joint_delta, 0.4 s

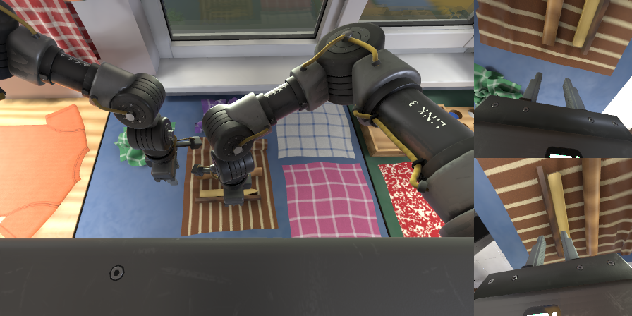R joints 80 -7 -114 107 -71 -17 110, 335 10 840, 0 0 -100, 100 5 0, 31. L joints 90 22 -124 120 -59 -17 96, 392 181 858, 0 0 -100, -100 -5 0, 42. Torso joints 798. Base. Head 0 62. Camera 115 0 1475, 47 0 -88, 0 -100 0

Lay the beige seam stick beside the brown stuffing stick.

R541555455617534477546500 L500500500500500500500500 B500500500 E499500
